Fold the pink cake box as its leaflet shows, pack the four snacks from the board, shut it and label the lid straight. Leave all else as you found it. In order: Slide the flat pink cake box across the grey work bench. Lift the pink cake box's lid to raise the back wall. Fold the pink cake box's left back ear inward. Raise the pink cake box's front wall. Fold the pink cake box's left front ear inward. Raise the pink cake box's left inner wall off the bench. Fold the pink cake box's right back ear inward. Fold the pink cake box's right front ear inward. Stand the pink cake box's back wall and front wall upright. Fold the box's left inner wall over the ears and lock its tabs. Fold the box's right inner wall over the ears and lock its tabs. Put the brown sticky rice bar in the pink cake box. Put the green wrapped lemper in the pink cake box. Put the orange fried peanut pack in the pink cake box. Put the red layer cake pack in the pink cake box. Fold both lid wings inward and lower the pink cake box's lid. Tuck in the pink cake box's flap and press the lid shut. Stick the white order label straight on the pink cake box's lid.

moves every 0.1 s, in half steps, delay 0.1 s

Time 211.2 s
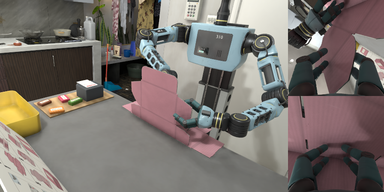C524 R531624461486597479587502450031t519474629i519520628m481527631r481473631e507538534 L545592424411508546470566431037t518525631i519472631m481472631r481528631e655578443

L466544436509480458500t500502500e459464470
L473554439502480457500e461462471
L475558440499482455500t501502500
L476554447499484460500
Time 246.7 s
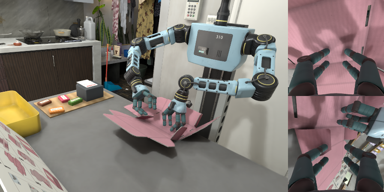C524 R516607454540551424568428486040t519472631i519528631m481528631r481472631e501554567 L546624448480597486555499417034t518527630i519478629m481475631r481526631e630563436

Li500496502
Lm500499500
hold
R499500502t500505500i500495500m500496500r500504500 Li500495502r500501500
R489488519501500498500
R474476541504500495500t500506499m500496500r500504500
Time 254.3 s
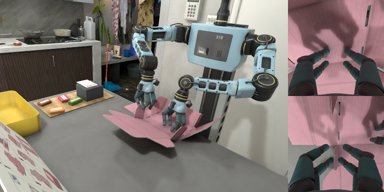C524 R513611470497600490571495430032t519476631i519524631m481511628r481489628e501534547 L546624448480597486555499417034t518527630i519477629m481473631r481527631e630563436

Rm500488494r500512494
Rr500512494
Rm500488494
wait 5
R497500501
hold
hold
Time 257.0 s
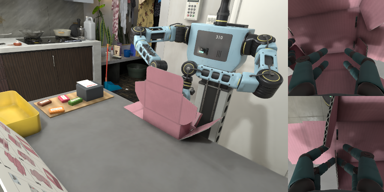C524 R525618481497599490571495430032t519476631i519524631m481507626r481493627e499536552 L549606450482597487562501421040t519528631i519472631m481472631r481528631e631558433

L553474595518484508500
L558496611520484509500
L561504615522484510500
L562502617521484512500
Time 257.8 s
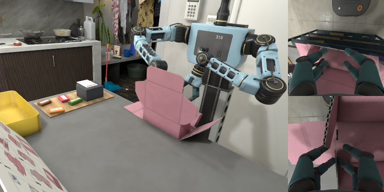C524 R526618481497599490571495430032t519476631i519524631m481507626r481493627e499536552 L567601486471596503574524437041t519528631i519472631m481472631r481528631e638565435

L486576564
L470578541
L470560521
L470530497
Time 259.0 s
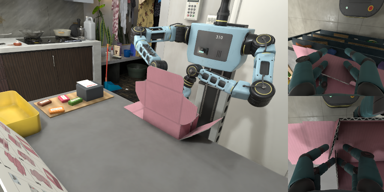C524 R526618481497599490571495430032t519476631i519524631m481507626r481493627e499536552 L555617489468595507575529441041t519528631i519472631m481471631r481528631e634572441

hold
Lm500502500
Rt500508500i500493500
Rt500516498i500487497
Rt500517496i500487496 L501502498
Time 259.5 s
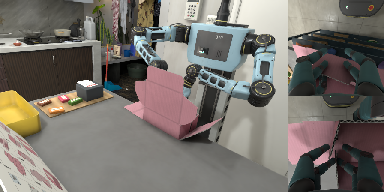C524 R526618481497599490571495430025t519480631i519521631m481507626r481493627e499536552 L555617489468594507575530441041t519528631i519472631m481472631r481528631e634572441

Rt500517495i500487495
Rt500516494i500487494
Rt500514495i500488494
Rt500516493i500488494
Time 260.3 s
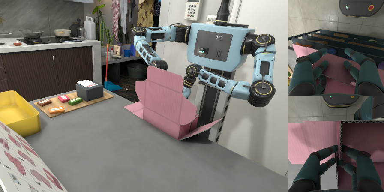C524 R526618481497599490571495430000t518500627i519513628m481507626r481493627e499536552 L555617489468594507575530441041t519528631i519472631m481472631r481528631e634572441

Rt501500500i500493499m500498501r500503500 L528494497500502500500t500497499i500504499m500505499r500496499
R501506503t501508496i500481492m500486494r500515493 L556486489504502502500t500490498i500516496m500516496r500484496
R502508501t500515490i500471484m500476486r500525485 L585484460512506508500t500481494i500528490m500528490r500472490
R504510502t500517489 L599488429519508516500t500479493i500531487m500530487r500469487e663450453
Ri500474485 L610492401526512521500t500507502i500490503m500489503r500510503
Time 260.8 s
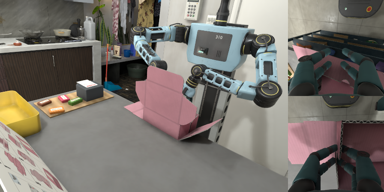C524 R525618481497599490571495430000t519499628i519512628m481507627r481493627e499536552 L562615487467594509574532440018t519518629i519485628m481486628r481515628e643571438

L616494389528512524500
L618492385532514526500m500482506r500518506
L616492384532512526500
L612490383533512529500
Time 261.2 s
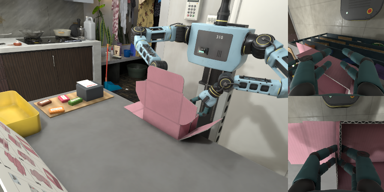C524 R526619480497599490571495430000t518499628i519512628m481506627r481494627e499536552 L581614470456586527564551442029t519524630i519479630m481479630r481521630e678555434

L611492380531510528500
L615492377530510530500
L610490377530510530500
L573490377528510529500
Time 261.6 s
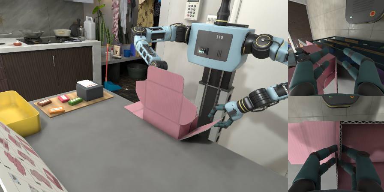C524 R526619481497599490571495430000t518499628i519512628m481506627r481494627e499536552 L601613450447571546550570450034t519525631i519475631m481475631r481525631e696538440

L521492375525508527500
L463496386518506522500
L424500398512504517500
L406502412508502511500e396576462
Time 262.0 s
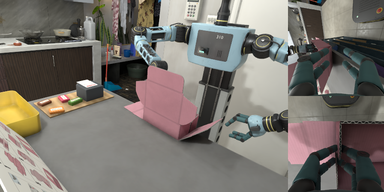C524 R526619481497599490571495430000t518499628i519512628m481506627r481494627e499536552 L608611429439554558536584459034t519525631i519475631m481475631r481525631e693543438

L406500423507500508500e390560466
L414488462506500505500
L423474504505500503500
L429458544
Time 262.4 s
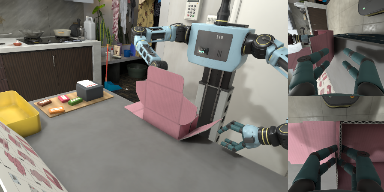C524 R526619481497599490571495430000t518499628i519512628m481506627r481494627e499536552 L593611415437547562530588464034t519525631i519475631m481475631r481525631e676554432

L431450563502498496500
L432450570498498495500
Rm500476484 L433456572497498492500
L433468572495500491500e485490491
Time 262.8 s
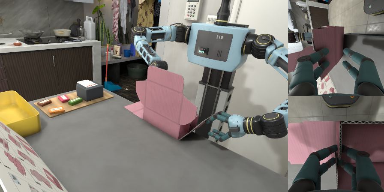C524 R526619481497599490571495430000t518499628i519512628m481506627r481494627e499536552 L581604423438548562532588465034t519525631i519475631m481475631r481525631e675553432

L435484569494500489500e472496489
L439510564488500483500e464498488
L447532557478500476500m500499500
L460534543467500467500
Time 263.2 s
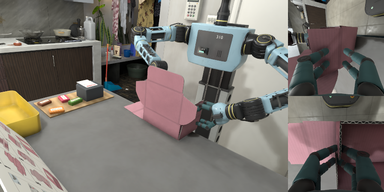C524 R526619481497599490571495430000t518499628i519512628m481506627r481494627e499536552 L570601435441554560538584461034t519525631i519475631m481475631r481525631e671552430

L473524529458500458500
L482512520451500453500
L486508516449500449500
L488516512447500449500m500501500
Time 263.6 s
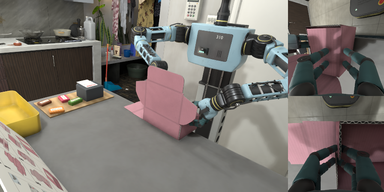C524 R526619481497599490571495430000t518499628i519512628m481506627r481494627e499536552 L565606441456577545554563445034t519525631i519475631m481474631r481525631e663549427

L489530510447500449500e402476492
L492542507450500452500i500500501e399482499
L493552506456500457500
L496560505463500465500
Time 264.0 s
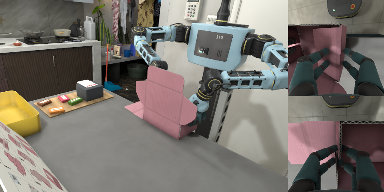C524 R526619481497599490571495430000t518499628i519512628m481506627r481494627e499536552 L563611442481596519568526431033t519525631i519476631m481476631r481525631e648545425

L496564505472500471500i500496501m500498501
L498548504482500483500i500494502
Li500494502
hold
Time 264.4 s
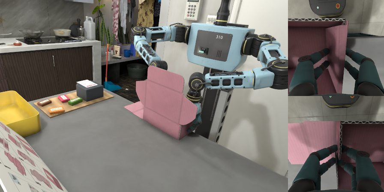C524 R526619481497599490571495430000t518499628i519512628m481506627r481494627e499536552 L562620443499600501570502428033t519525631i519477631m481475631r481525631e636546428

hold
L503504499
L503504499t500496501i500501500r500495500
L505504498i500502499
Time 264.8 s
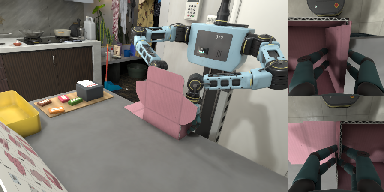C524 R526619481497599490571495430000t518499628i519512628m481506627r481494627e499536552 L562621442499600500570501429036t519525631i519473632m481475631r481525631e635546428

L509506495t500495500r500495500
L510506493t500494500r500501500
L511506492t500494500
L511506492t500497500r500502500
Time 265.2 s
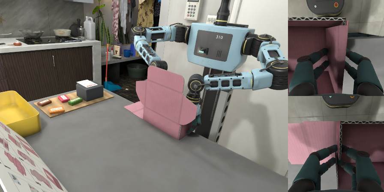C524 R526619481497599490571495430000t518499628i519512628m481506627r481494627e499536552 L563621442499600500570500429029t519519631i519474631m481475631r481522631e636546428

L511506492t500493497i500515496m500515496r500485495
Lt499485492i500528489m500528489r500471488
Lt499479488i500537482m500536482r500464480
Ri501475486r501523486 L505502498i500532484m500532484r500471483
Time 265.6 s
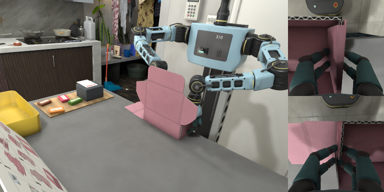C524 R526619481497599490571495430000t518499628i519512628m481506627r481494627e499536552 L564622441499600500570500429015t519513629i519482629m481482629r481513629e637546427

Lt500484493i500523489m500523489r500475487
hold
hold
Li500522488m500523488r500476486
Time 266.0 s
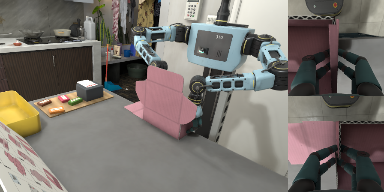C524 R526619481497599490571495430000t518499628i519512628m481506627r481493627e499536552 L565622440499600500570500429004t518508627i519488628m481488628r481508628e638547427

Lr500476485
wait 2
Lt500493497i500512495m500512495r500487494
Lt500501500i500501500m500499500r500500501
Lt500502500i500498500m500498500r500502500
Lt500504500i500496500m500496500r500504500
Lt500510501i500490501m500491501r500511501
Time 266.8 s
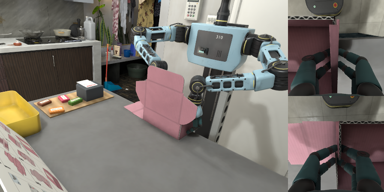C524 R526619481497599490571495430000t518499628i519512628m481506627r481494627e499536552 L565622440500600500570500429008t518510628i519486629m481486629r481510629e638547427

Lt500513502i500488501m500488502r500515502
Li500493501m500492502r500512502
Li500496501
Lt500503501i500499501
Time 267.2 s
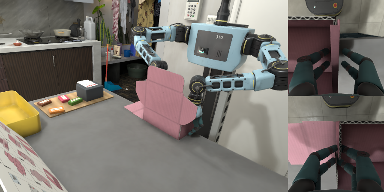C524 R526619481497599490571495430000t518499628i519512628m481506627r481494627e499536552 L565622441500600500570500429031t518523630i519476630m481476630r481523630e637547427

hold
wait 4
L500486500
L500462500
L500430500
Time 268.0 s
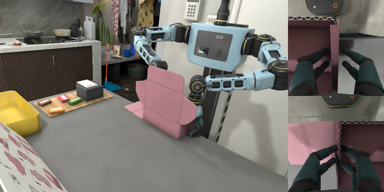C524 R526619481497599490571495430000t518499628i519512628m481506627r481494627e499536552 L565621440500600500570500429033t518525631i519475631m481475631r481524631e637546427

Rt500517489i501475487m501475484r501523486 L502404501
L502404501e504456491
L502422501
L507452494
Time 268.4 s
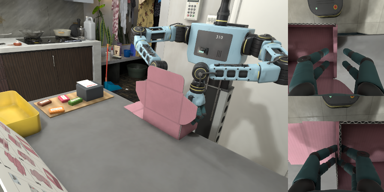C524 R526619481497599490571495430000t518499628i519512629m481506627r481493627e499536552 L565606440499600500570500429033t518525631i519475631m481475631r481524631e639541426

L517476483
L523496475
L521512479
L514522489
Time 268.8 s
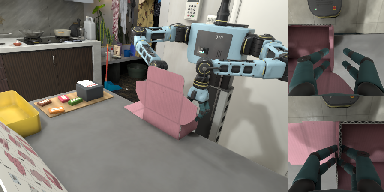C524 R526619481497599490571495430000t518499628i519512629m481506627r481493627e499536552 L567602438499600500570500429033t518525631i519475631m481475631r481524631e642538425

L506526496
L500528500
L499528502
L501524503
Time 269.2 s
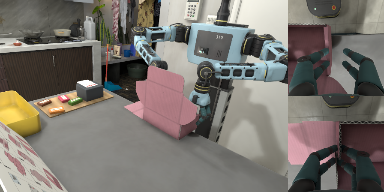C524 R526619481497599490571495430000t518499628i519512629m481506627r481493627e499536552 L568606437499600500570501429033t518525631i519476630m481476630r481524631e643539425

Li500498501m500498501
L503520499i500497502m500497502
Lm500496502
Li500495503
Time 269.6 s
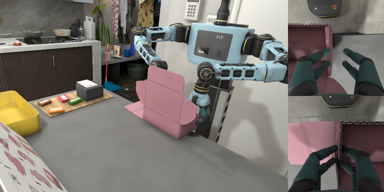C524 R526619481497599490571495430000t518499628i519512629m481506627r481493627e499536552 L568606437498600501570502429031t518525631i519478629m481478630r481524631e643540425

Lm500495502
Li500494503m500495503
Li500494503m500494503
Rt500509495i501487494m501487493r501513494 Lm500494503
Rt501500500i500500499m500501500r500501500 L503520499i500494503
Rt500498500i500502500m500502500r500498500 Li500493503m500493502
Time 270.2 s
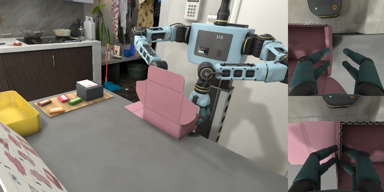C524 R526619481497599490571495430000t518499628i519512629m481507627r481493627e499536552 L568606437498600501570502429032t518525631i519477630m481477631r481524631e644540425

Rt500496500i500504500m500504500r500496500
Rt500484501i500511501m500511501r500487501 Li500493503m500493502
Rt500477502i500517502m500519503r500480503
Rt500482502i500511502m500514503r500485503 Li500492503
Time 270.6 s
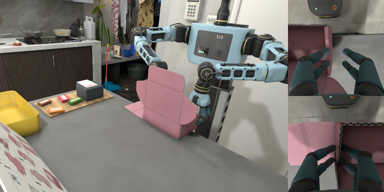C524 R526620481497599490571495430015t518489629i519520629m481514628r481486628e499537551 L568606437498600501570502429032t518525631i519476631m481476631r481524631e644540425

Ri500503501m500507502r500493502 Lm500493502
Rt500498501m500502501 Li500492503
Lm500492502
Rm500500501 Li500492503
hold
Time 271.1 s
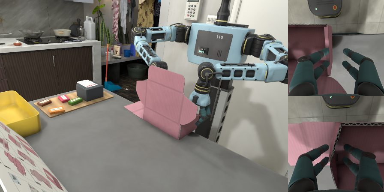C524 R526620481497599490571495430034t518475631i519526631m481525631r481475631e499537551 L568606437498600502570502429033t518525631i519476631m481475631r481524631e644540425

Li500492503
Lm500493502
Re500514504 Li500492503
Re502548519
Re506576529 Lm500493502
Re513592533 Li500492503
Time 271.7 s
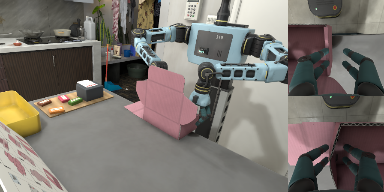C524 R526619481497600490571495430034t518475631i519526631m481525631r481475631e499539552 L568606437498600502570503429034t518525631i519475631m481475632r481524631e644540425

Re523600531
Re531600528
Re537596524 Li500491502
Re546592519 Lm500493501
